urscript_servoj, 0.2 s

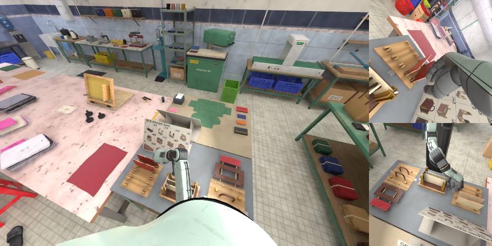R joints -29 1 108 36 -81 -75, 423 339 172, 26 16 -95, -23 97 10, 21, tips 19 36 149, 31 76 150, 8 77 150, -13 48 79. Torso joints 806. Base. Head 23 46. Camera 104 32 980, 64 27 -72, 39 -92 0
servoj([-0.5141, 0.0162, 1.8906, 0.6357, -1.4130, -1.3167])
rq_move(208)
set_thumb([0.019, 0.036, 0.149])
set_index([0.031, 0.076, 0.150])
set_middle([0.008, 0.077, 0.150])
set_ring([-0.013, 0.048, 0.079])
set_torso([0.806])
set_base([0.000, 0.000, 0.0000])
set_head([0.4011, 0.7985])

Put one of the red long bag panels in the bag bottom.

servoj([-0.5375, 0.0987, 1.7892, 0.7325, -1.5189, -1.5307])
set_middle([0.008, 0.076, 0.150])
set_base([0.000, 0.000, 0.0001])
